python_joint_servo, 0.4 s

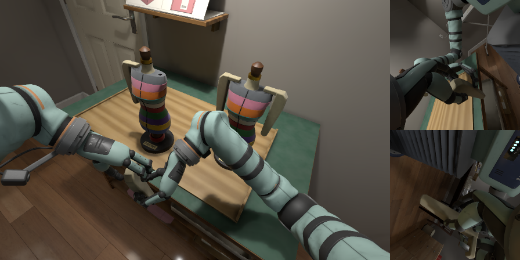R joints 51 24 -25 110 130 -104 -86, 409 35 163, 25 81 -52, -97 24 -10, 22, tips 14 21 105, 18 55 105, 4 56 105. L joints 65 51 -32 117 131 -87 -10, 412 50 213, 2 -23 -97, 27 94 -21, 40, tips 13 -13 104, 17 -65 105, 3 -66 105. Torso joints 176. Base. Head -13 31. Camera 193 -19 537, 70 -19 -69, -21 -98 5
right.servo_j([0.884, 0.416, -0.428, 1.912, 2.261, -1.821, -1.499])
right.gripper.move(0.022)
right.move_thumb(0.014, 0.021, 0.105)
right.move_index(0.018, 0.055, 0.105)
right.move_middle(0.004, 0.056, 0.105)
left.servo_j([1.138, 0.883, -0.567, 2.043, 2.283, -1.520, -0.173])
left.gripper.move(0.040)
left.move_thumb(0.013, -0.013, 0.104)
left.move_index(0.017, -0.065, 0.105)
left.move_middle(0.003, -0.066, 0.105)
torso.move(0.176)
base.move(0.000, 0.000, 0.000)
head.move(-0.219, 0.549)

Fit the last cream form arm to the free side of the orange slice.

right.gripper.move(0.007)
right.move_thumb(0.015, 0.037, 0.100)
right.move_index(0.018, 0.045, 0.102)
right.move_middle(0.004, 0.049, 0.102)
left.servo_j([1.157, 0.877, -0.586, 2.019, 2.305, -1.537, -0.167])
left.gripper.move(0.011)
left.move_thumb(0.014, -0.035, 0.100)
left.move_index(0.017, -0.048, 0.102)
left.move_middle(0.003, -0.054, 0.103)
